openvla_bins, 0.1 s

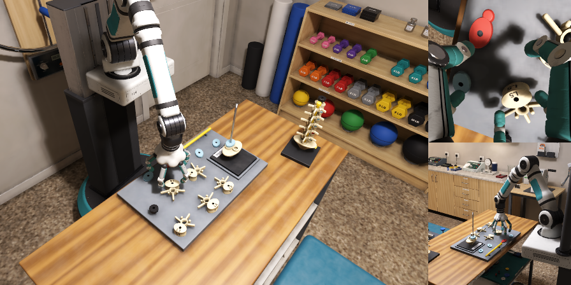R -161 99 1124, -14 61 78, 30 78 -55, 108, tips 0 -62 147, 59 -19 147, 36 51 147, -36 50 147, -59 -19 147. Base. Camera 921, 8 -73 -68

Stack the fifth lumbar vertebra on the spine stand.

128 131 130 128 128 128 175 128 128 128 128 128 128 128 128 128 128 128 128 128 128 128 128 128 128
